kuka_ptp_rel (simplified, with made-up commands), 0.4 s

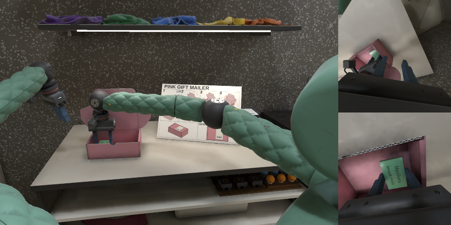R joints 97 -2 -93 52 -82 91 -106, 943 199 39, -1 0 -100, 35 94 0, 54. L joints 104 42 -89 67 106 -92 -37, 970 348 181, 9 -25 -96, 91 42 -2, 40. Torso joints 462. Base. Camera -30 325 505, 86 -41 -32, -43 -90 0

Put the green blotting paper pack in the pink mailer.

R: PTP_REL {A1 -0.85, A2 0.00, A3 -0.36, A4 0.07, A5 -0.47, A6 -0.79, A7 0.03}
R: GRIP(50.8)
SET_base({forward 0.0, left 0.1, turn_left 0.05})
